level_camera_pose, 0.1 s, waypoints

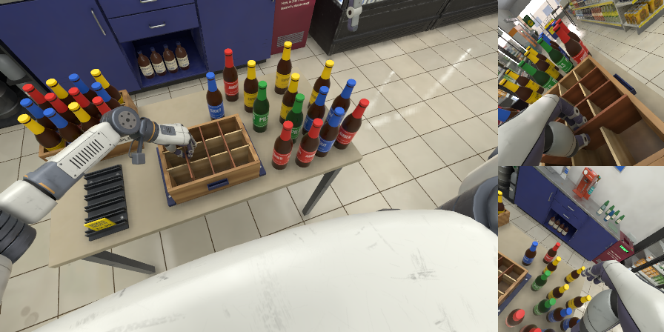R 157 223 460, 0 100 0, -35 0 94, 96, tips 15 -12 123, 21 106 124, 4 106 125, -13 107 122, -28 104 102. L -205 632 401, 3 100 4, -94 5 -34, 0, tips 15 -41 124, 24 -55 126, 7 -55 125, -10 -42 56, -22 -42 51. Base. Head -20 61. Camera 745, 0 87 49, 100 0 0
R539556365500600500465500594096t500500500i500500500m500500500r500500500l500500500 L449658350503600504406505466000t500500500i500500500m500500500r500500500l500500500 B500500500 E500500

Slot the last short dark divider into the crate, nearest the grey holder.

L449663350504600504406505466000t501499500r501501500l501501500 E503497
